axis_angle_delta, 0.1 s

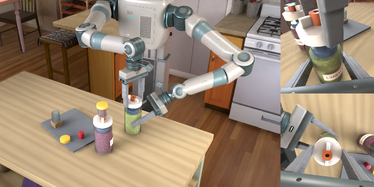R 625 185 167, 0 0 -100, 91 -42 0, 78. L 630 179 65, 57 -67 -47, -76 -65 0, 79. Base. Camera 1688 635 887, -80 -31 -51, -38 92 3

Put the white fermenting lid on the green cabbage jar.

right position: 0.0 0.0 -0.1; rotation: 0.00 0.00 -1.00 16.7; gripper: 6.8
left position: 0.0 0.0 -0.3; rotation: 0.45 0.89 0.10 0.4; gripper: 7.6
base: 0.0 0.0 0.0
